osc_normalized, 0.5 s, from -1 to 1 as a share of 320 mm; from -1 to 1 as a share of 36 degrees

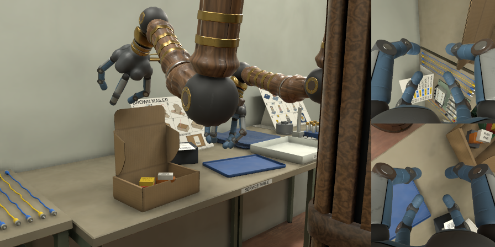R 571 -249 145, -2 42 -91, 98 21 7, 70, tips 0 -44 179, 45 0 179, 0 45 179, -45 0 179. L 695 110 343, 67 4 -74, -48 -74 -47, 74, tips 0 47 179, 47 -1 179, 0 -47 179, -47 0 179. Base. Camera -329 709 442, 74 -65 -17, -66 -75 0

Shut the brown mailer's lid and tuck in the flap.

[0.000, -0.002, -0.001, 0.000, 0.000, 0.000, 0.29, 0.000, 0.000, 0.000, 0.000, 0.000, 0.000, 0.000, 0.000, 0.000, 0.000, 0.000, 0.000, 0.034, -0.198, -0.015, 0.000, 0.000, 0.000, 0.25, 0.000, 0.000, 0.000, 0.000, 0.000, 0.000, 0.000, 0.000, 0.000, 0.000, 0.000, 0.000, 0.000, 0.000, 0.000]
